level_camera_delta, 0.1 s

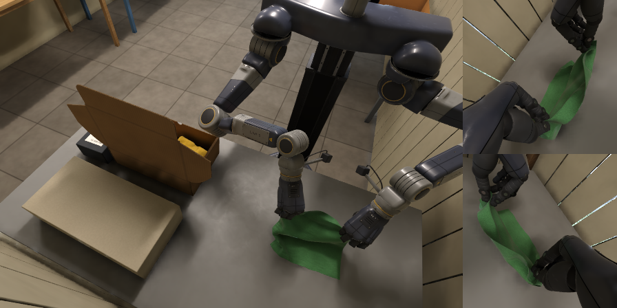R 210 751 328, 0 100 4, 8 4 -100, 0, tips 16 51 122, 21 56 127, 3 45 123, -13 47 122, -28 49 110. L 370 752 258, 3 100 2, 79 -4 62, 0, tips 16 -37 125, 22 -51 126, 7 -50 126, -12 -47 122, -28 -49 109. Base. Camera 1642, 3 81 59, 100 -4 0

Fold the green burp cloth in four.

R506512517502500501500t504528482i498474488m502494496r500501500l500500500 L507511517501500497501t503462480i496523489m498512494r500500500 B500500500
